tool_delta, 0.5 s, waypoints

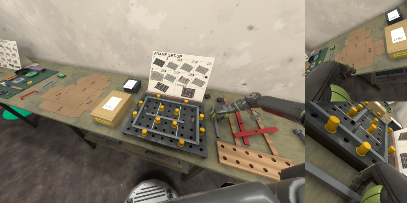R 408 553 384, -2 100 -1, -96 -2 29, 10, tips 14 34 124, 24 59 125, 6 59 125, -10 43 56, -22 42 51. L -473 211 120, 0 100 0, 18 0 -98, 96, tips 15 12 123, 21 -106 124, 4 -106 125, -13 -107 122, -28 -104 102. Base. Head -10 45. Camera 1390, 0 71 71, 100 0 0

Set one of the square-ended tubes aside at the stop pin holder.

R500501502500500500499t500498500i500501500m500500500r500500500l500500500 L500500500500500500500 B500500500 E500500
